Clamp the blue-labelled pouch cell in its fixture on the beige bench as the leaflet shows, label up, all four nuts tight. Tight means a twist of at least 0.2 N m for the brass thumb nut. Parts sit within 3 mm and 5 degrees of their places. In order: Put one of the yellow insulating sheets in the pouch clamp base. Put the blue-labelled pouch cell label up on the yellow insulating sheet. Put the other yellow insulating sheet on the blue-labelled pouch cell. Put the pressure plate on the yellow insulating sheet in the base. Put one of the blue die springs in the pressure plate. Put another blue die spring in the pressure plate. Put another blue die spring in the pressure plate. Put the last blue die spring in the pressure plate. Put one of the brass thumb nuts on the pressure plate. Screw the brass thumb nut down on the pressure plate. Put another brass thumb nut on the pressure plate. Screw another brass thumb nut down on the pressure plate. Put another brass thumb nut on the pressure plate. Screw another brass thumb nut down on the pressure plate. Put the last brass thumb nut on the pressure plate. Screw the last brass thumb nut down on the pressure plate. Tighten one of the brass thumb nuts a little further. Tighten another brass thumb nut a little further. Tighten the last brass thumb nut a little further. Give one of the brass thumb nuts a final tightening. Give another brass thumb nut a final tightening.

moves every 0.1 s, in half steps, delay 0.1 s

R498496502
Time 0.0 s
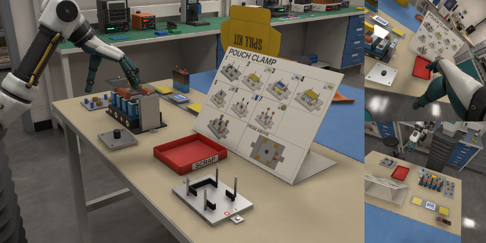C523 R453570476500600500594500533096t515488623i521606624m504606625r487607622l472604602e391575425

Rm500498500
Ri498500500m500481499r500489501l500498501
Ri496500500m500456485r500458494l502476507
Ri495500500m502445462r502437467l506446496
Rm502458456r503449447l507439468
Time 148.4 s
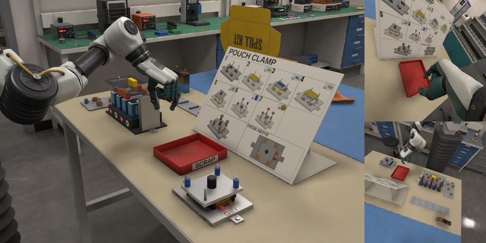C523 R485588492499600499599501490015t515526625i515568625m507543574r490540566l478539560e417564433

R457484616500440500500
R453484616500440500500
R451484614502442500500
R449486610502442500500
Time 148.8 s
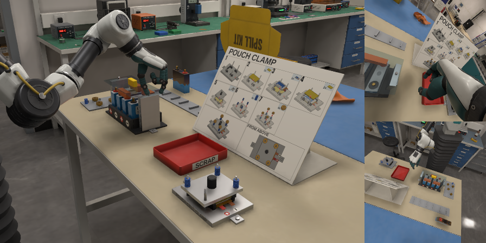C523 R477585515500600499596501528015t515526625i515568625m507543574r490540566l478539560e411571449

R447484609502440500500
R442484605500440500500
R438484601500442500500
R434486598502442500500
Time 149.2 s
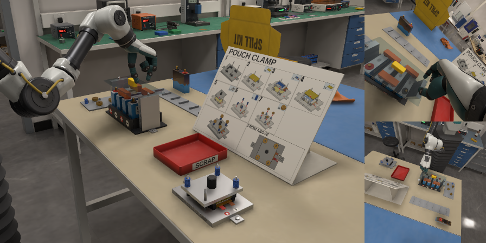C523 R466582538500600499575501566015t515526625i515568625m507543574r490540566l478539560e404574470

R431488592502440500500
R427494584500440500500
R424498580500442502500
R422504575502442502500
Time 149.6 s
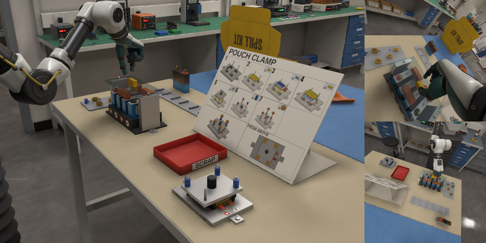C523 R450581560500600499534501594015t515526625i515568625m507543574r490540566l478539560e396571490

R419508571502442500500
R419516563500442500500
R419522561500442500500
R418532555502442500500
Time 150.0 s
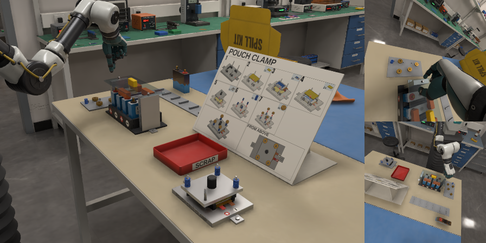C523 R433584576500600499491501600015t515526625i515568625m507543574r490540566l478539560e389567500

R418540549502442500500
R417548545500442500500
R419552541500442500500
R425558534502442500500
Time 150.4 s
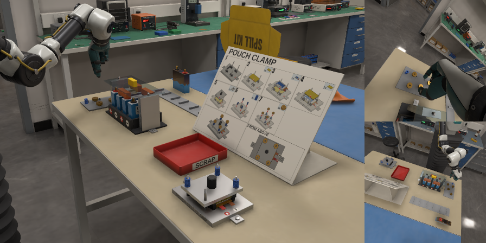C523 R416594586500600499450501587015t515526625i515568625m507543574r490540566l478539560e382563508

R432562530502446500500
R455554520502464500500
R477542508500482500500
R490522501500492500500
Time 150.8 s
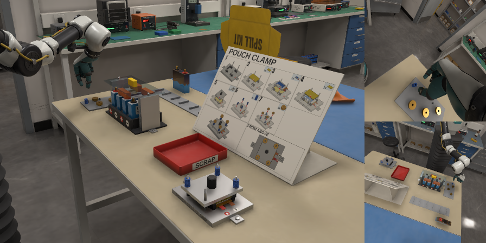C523 R404607592501600500425501566015t515526625i515568625m507543574r490540566l478539560e381558513

hold
hold
R500512502502502500500
R500528504
